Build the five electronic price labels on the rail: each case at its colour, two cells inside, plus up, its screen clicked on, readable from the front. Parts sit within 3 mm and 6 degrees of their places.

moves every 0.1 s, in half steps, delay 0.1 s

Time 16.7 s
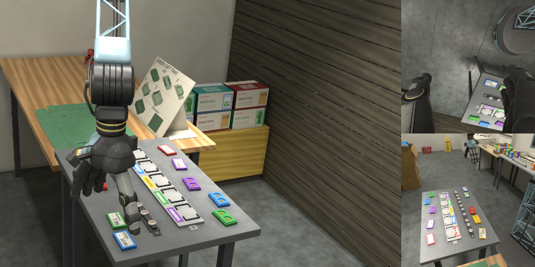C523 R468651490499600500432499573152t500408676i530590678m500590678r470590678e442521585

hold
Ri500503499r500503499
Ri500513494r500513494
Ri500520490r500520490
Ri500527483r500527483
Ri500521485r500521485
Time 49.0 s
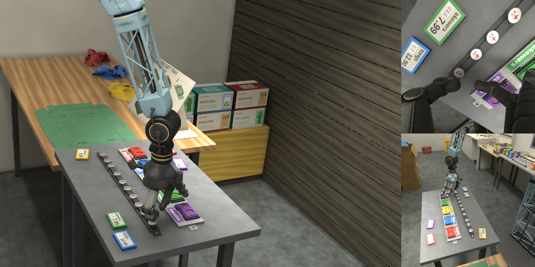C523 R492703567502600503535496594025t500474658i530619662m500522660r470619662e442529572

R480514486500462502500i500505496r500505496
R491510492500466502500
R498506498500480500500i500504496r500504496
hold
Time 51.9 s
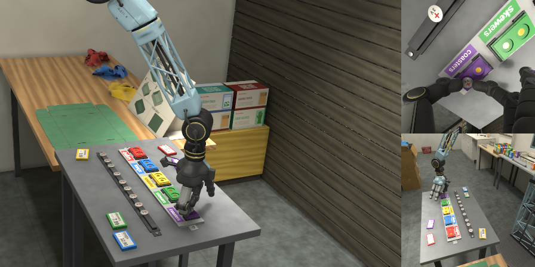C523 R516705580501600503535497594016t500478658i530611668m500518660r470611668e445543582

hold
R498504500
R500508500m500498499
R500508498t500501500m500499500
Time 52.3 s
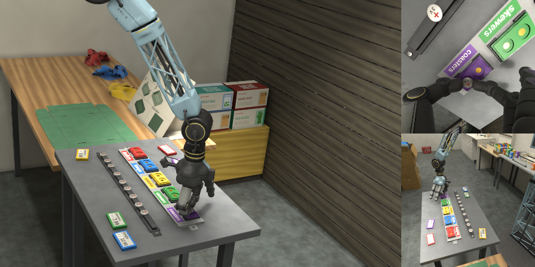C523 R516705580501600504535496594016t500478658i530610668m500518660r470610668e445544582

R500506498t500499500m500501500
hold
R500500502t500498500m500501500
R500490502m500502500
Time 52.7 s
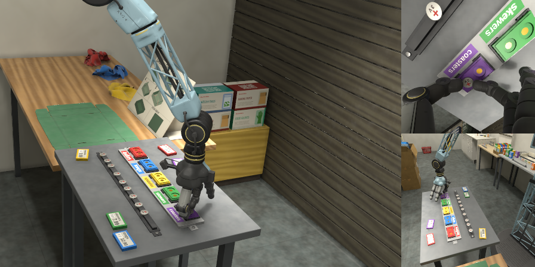C523 R516706580501600504535496594017t500478658i530610668m500519660r470610668e445545582

R496480499t500496500m500504500
R476478497500492500500i500505496r500505496
R450484494500484500500t500498500i500510493r500510493
R428492492500482500500i500511492r500511492
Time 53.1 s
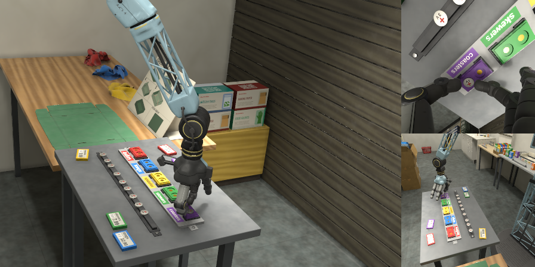C523 R512703579501600503531496595024t500475658i530613666m500522660r470613666e445541581

R416496492500482500500i500508493r500508493
R410500493500482500500i500504496r500504496
R412500491500482502500i500503497r500503497
R420506493500482502500
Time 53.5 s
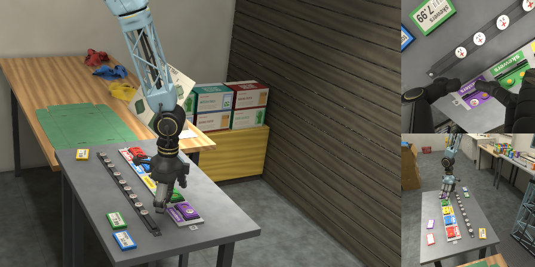C523 R494702577501600503517496598025t500474658i530619662m500523660r470619662e443530577

R436510494500484502500
R456514496500490502500
R478514498i500505496r500505496
R492510500
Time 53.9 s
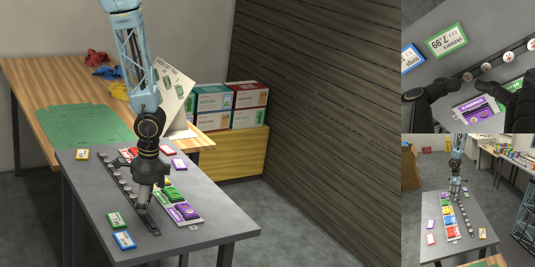C523 R482704576501600503507497600025t500474658i530621660m500523660r470621660e442527574

hold
Ri500501499r500501499
hold
R500502500
R500510500
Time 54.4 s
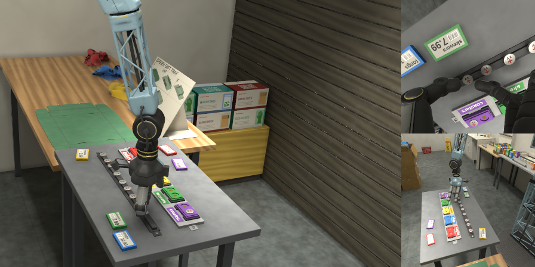C523 R482705576500600503508497600025t500474658i530625657m500523660r470625657e442528574

R500518500t500502500m500498500
R500518500t500505500m500495500
R500510500t500505500m500495500
Rt500504500m500495500
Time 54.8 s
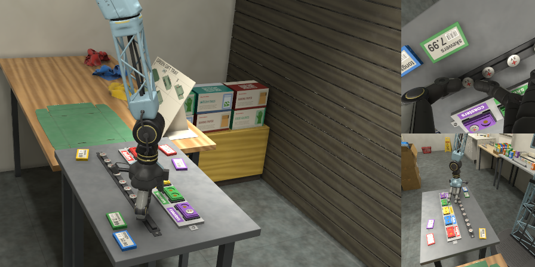C523 R482709576500600503508497600020t500477658i530625657m500520660r470625657e443530574

Rt500503500m500495500
Rt500500499i500499501m500498499r500499501
R500500500i500496504m500497498r500496504
R500494500i500494505r500494505
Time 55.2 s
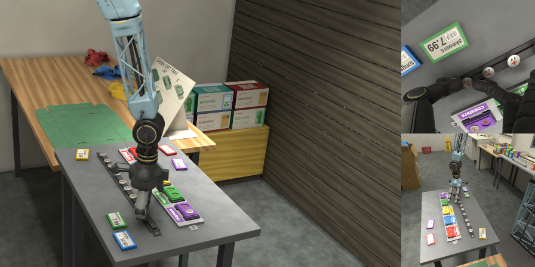C523 R482709576500600503508497600017t500478658i530624657m500518660r470624657e443531574

R504486503t500502499m500497499
R519474508500508500500t500503499i500497502r500497502
R536468515500516500500
R559476522500518500500e503498535
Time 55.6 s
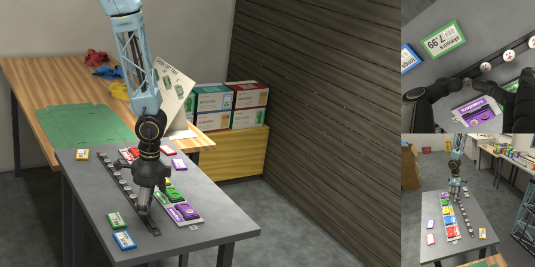C523 R483706577500600503510497599017t500478658i530615665m500517660r470615665e442529575

R572490526500518500500i500504497r500504497
R579500532500518500500
R578500529500518500500
R570502526500518500500
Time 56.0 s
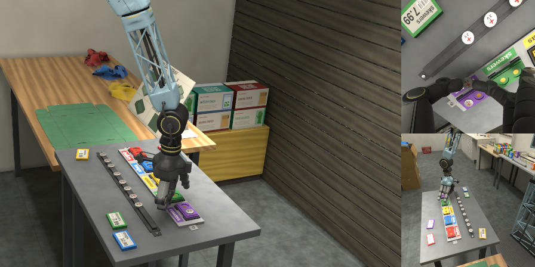C523 R500703583500600503525497597016t500478658i530615665m500518661r470615666e444531582

R559504522500516498500
R540508516500510498500
R523508508
R507506503
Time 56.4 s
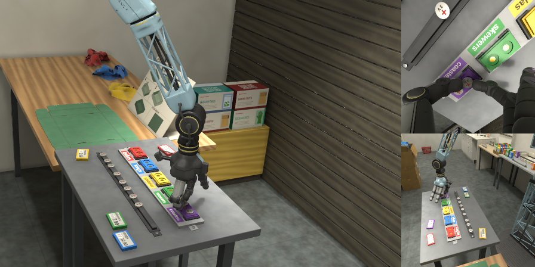C523 R511704587501600503535497594016t500478658i530616665m500518661r470616665e445539587

hold
hold
hold
R500504500
R500508498t500501500i500501499r500501499
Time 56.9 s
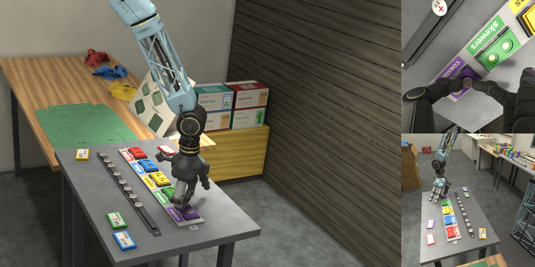C523 R512704587501600503535496594016t500478658i530616665m500518661r470616665e445540588

R498510498i500501500m500499500
R500506500t500499500m500501500r500501500
Ri500501499
Rt500498500i500501500m500502500
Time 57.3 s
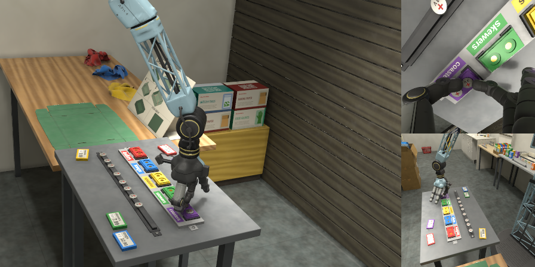C523 R512706587501600503534496594017t500478658i530615665m500518661r470614666e445542587

R500492500t500498500i500499501m500502500r500500501
R494480499t500496500i500499501m500504500r500498502
R474478499500492500500t500497500i500502498m500504500r500503498
R449482500500486500500t500499500i500507494r500506495
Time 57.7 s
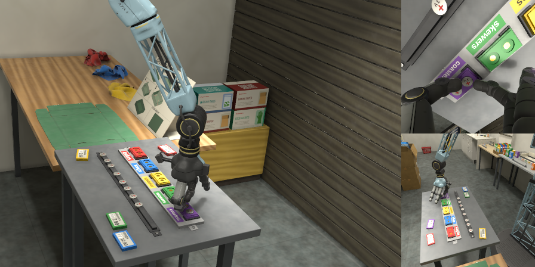C523 R512705587501600503534496594020t500476658i530615665m500520661r470616665e445540587

R427492498500482500500i500506495
R413496497500482500500i500509492r500505495
R407500498500482500500i500509493m500500499r500505496
R409500499500482502500i500508493
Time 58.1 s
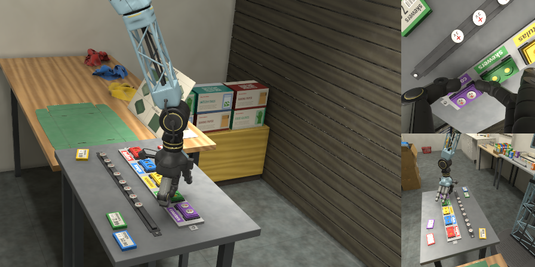C523 R497702587501600504523496597025t500475658i530618663m500523661r470619662e444530585

R419504499500482502500i500504496
R433510499500482502500r500505496
R458514498
R478516500500496500500
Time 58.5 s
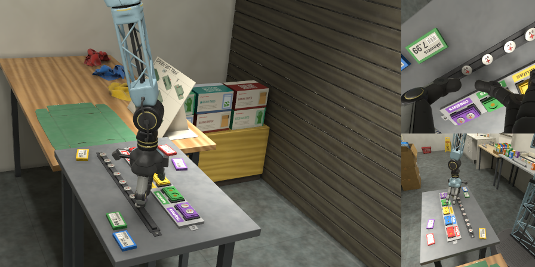C523 R480703587501600503509496600025t500475658i530624657m500523660r470622659e442524582

R490510500
hold
hold
hold
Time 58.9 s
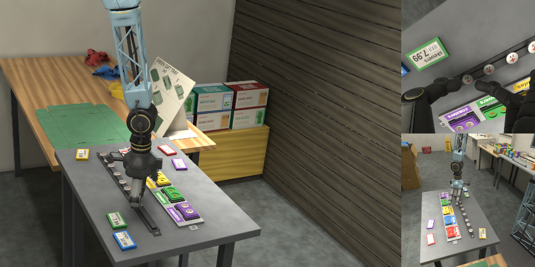C523 R476705587501600504507496600025t500475658i530624657m500523660r470625657e443525582

R500512500
R500522500t500502500m500499500
R500518500t500505500m500495500
R500508500
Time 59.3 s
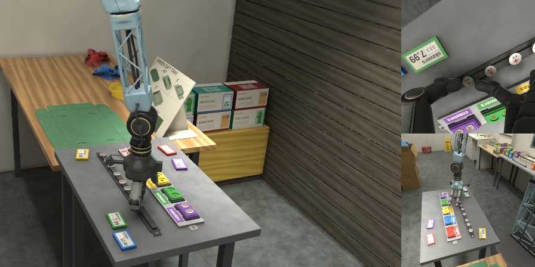C523 R477708587501600504507496600024t500475658i530624657m500522660r470625657e443528582

R498502502t500504500m500495500
Rt500503500m500495500
R500500500t500499499m500498499r500499501
Rt500500498i500495504m500497498r500496504
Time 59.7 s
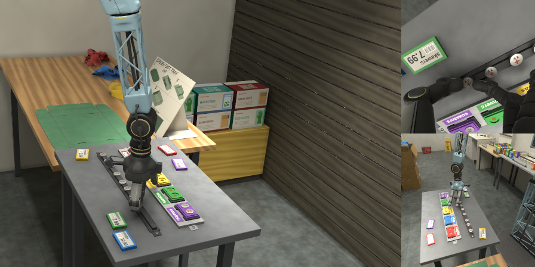C523 R476709587501600504507496600016t500479658i530624657m500518661r470625657e443529582

R500494500t500502499i500494505m500496498r500494505
R504484503500502500500i500493505m500497499
R516474511500508500500i500494505r500497503
R533470521500514500500i500495504
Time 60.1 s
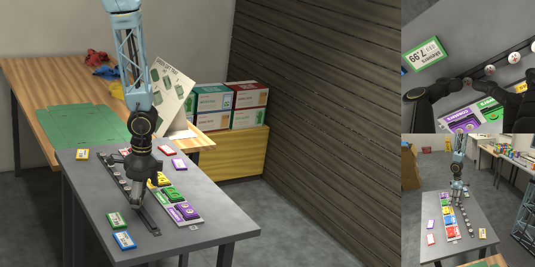C523 R477706587501600504509496600016t500478658i530617662m500518660r470616664e443527582

R553478533500518500500t500502499i500496503r500501499
R565490541500518502500i500495503e503512547
R571498544500518502500r500499501e506526554
R571500544500518500500i500498502r500498502e504528552
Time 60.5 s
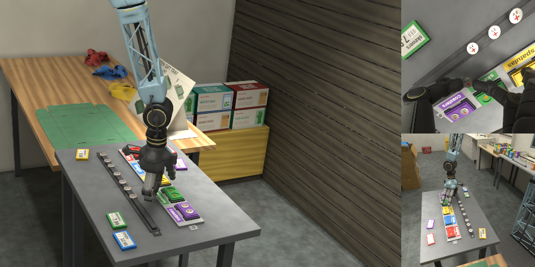C523 R489703595500600503522497598016t500478658i530612667m500518660r470617664e443527589

R564502539500518498500e503528545
R555504531500518498500r500500499e504530533
R536508523e502524519
R518510512r500500499e502518511
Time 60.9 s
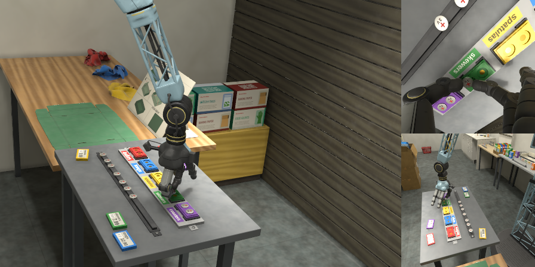C523 R501703602501600503533496594016t500478658i530611668m500518660r470615666e444533598

R507506503r500496503e502510502
R502502500e500502500
Re500500498
hold
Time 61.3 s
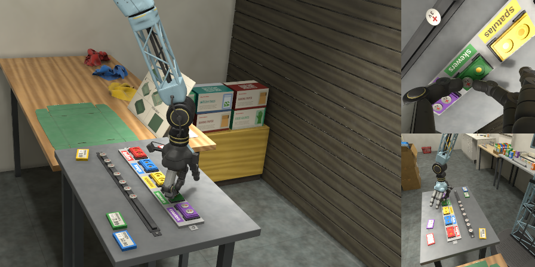C523 R504705603501600504534496594016t500478658i530611668m500518660r470612667e444536600

hold
R500504500
R500508498500502500500m500497499
R500508498t500501500m500499500
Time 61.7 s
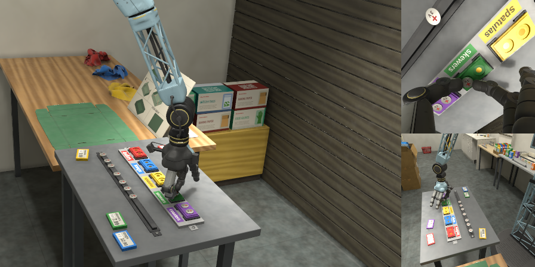C523 R504705603501600504534496594016t500478658i530611668m500518660r470611668e444536600

R500506500t500499500m500501500
hold
Rt500498500m500502500
R500492500t500498500
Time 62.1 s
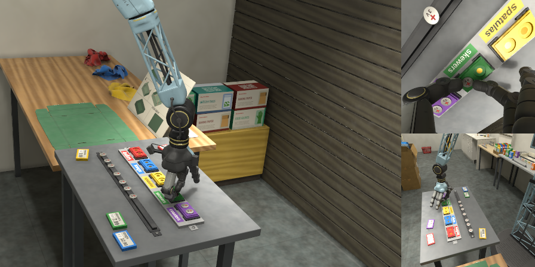C523 R504706603501600503535496594017t500478658i530611668m500519660r470611668e445537600

R496480499500498500500t500496500m500504500
R476478495500492500500i500505497r500505497
R452484493500486500500t500498500i500509493r500509493
R431492491500482500500i500510492r500510492
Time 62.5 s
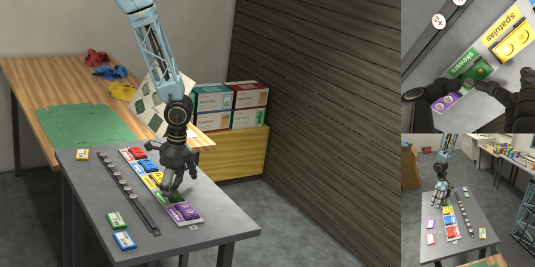C523 R500703602501600503531496595024t500475658i530614666m500522660r470615666e444533599

R418496490500480500500i500505496r500505496
R413500487500482500500i500509492
R415500488500482502500i500505496r500505496
R425504490500482502500i500505496r500504496
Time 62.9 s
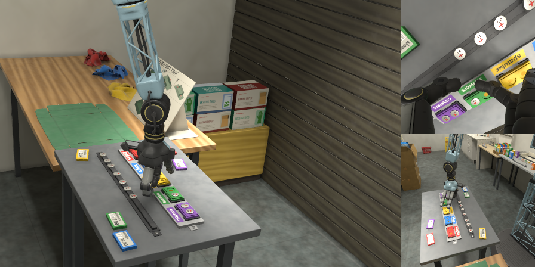C523 R485702600501600504519496598025t500474658i530620661m500523660r470620661e443525595

R436510492500484502500
R458516494500490500500t500501500r500504496
R480514498500496500500i500502498r500503497
R492510500
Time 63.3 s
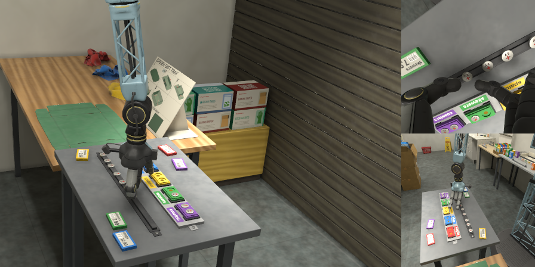C523 R471705599501600504508496600025t500474658i530623659m500523660r470620661e442523592

hold
R500500500r500503497
Ri500503497
R500500500r500503497
R500510500r500503497
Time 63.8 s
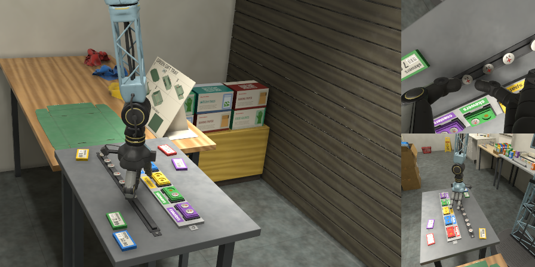C523 R471705599501600504508496600025t500475658i530623659m500523660r470618662e442524592

R498518498t500502500i500502498m500498500r500507494
R498516498t500505500m500495500
R500508500m500495500
Rt500504500m500495500
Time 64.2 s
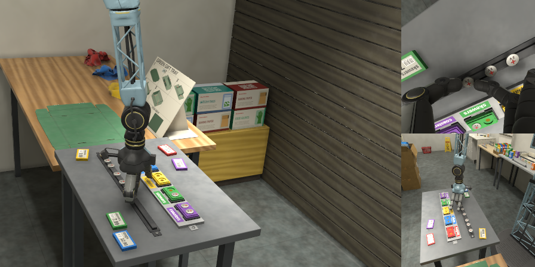C523 R471708598500600504508496600019t500478658i530622660m500520660r470623659e443527592

Rt500503500m500494500
Rt500499499i500502498m500497498r500499500
R500498500t500500498i500499500m500497497r500496503
R500484500i500498502r500495504
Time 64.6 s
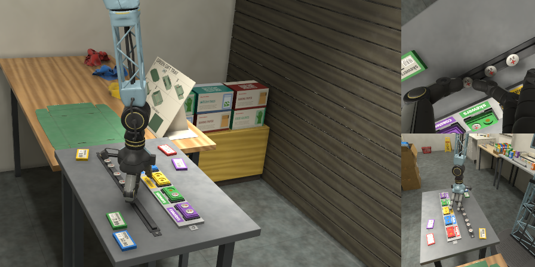C523 R471708599501600504508496600016t500478658i530621660m500518661r470623658e443527592

R504470503500502500500t500503499i500498501m500497499r500493505
R528470512500510500500r500493505
R556480525500520500500i500500499r500494505
R583492536500524502500
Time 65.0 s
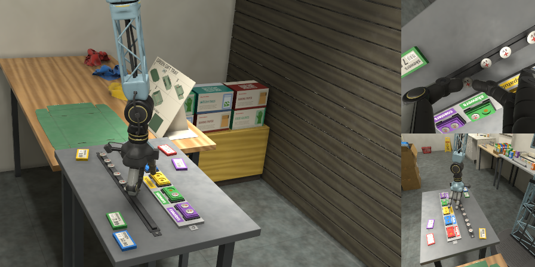C523 R475703600501600504513496599016t500478658i530614666m500518660r470615664e442523593

R594498541500524502500i500504497m500496498r500496503
R590502540500524500500
R577502533500522498500
R553508522500514498500
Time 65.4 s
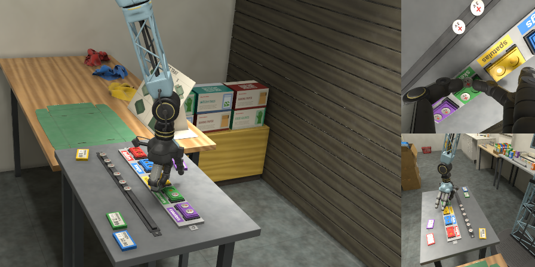C523 R494703608500600503531497595016t500478658i530614666m500518660r470611667e443529601

R530508512
R511508506
hold
hold
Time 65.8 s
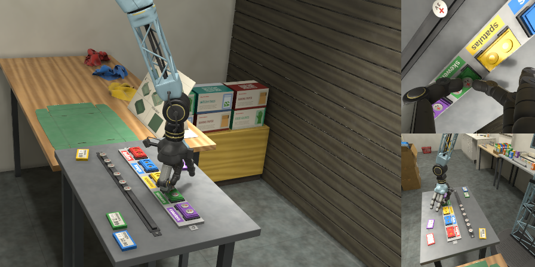C523 R500704611501600503535497594016t500478658i530614666m500518660r470611667e443534604

hold
R500504498
R501508496t500502499i500502499m500497499
R500508498t500501500i500501500m500499500
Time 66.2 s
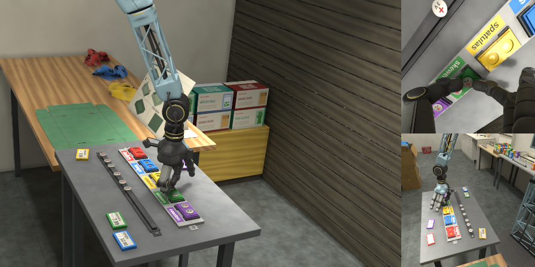C523 R500705611501600503535496594016t500478658i530615666m500518660r470611667e444534604

R500506500t500499500m500501500
R500504500e500506510
R500500500t500498500i500499501m500502500e500502512
R500490500t500498500e498492508
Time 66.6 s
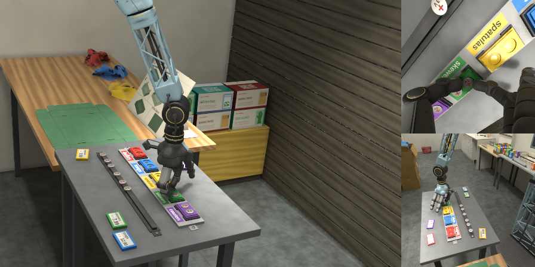C523 R500706611501600504534496594018t500478658i530615666m500519661r470611667e444536605

R496480499t500496500i500502499m500504500r500502498e496478501
R474480499500492500500t500498500i500506495r500508494e495470493
R449484498500484500500i500507494r500510492e494462491
R427492498500482500500i500505496r500509494e494462491
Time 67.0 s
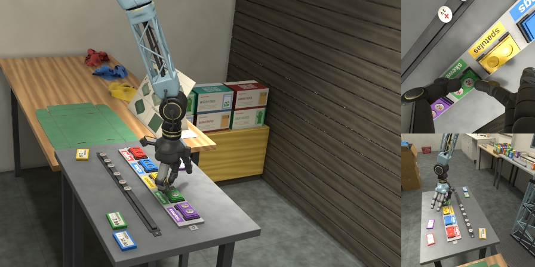C523 R496703611501600504531496595024t500475658i530616664m500522661r470615664e443532605

R414496500500482500500i500505496r500506495e494464491
R409500499500482500500i500505496m500500499r500504497e493468493
R409500499498482502500i500505495e494472491
R419504499500482502500r500504496e497486495
